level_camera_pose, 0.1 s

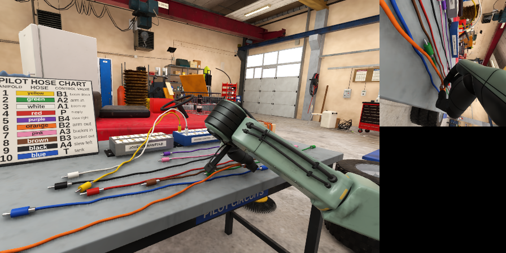R 195 219 561, 71 67 22, -27 -4 96, 2, tips 23 42 128, 24 71 132, 8 54 76, -14 52 67. Camera 1100, 1 18 98, 100 -4 0
R549555390571567522473496596002t500500500i500500500m500500500r500500500

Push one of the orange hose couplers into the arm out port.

R544550401560577519477494597000t501510495i503488493m500500499r500500499
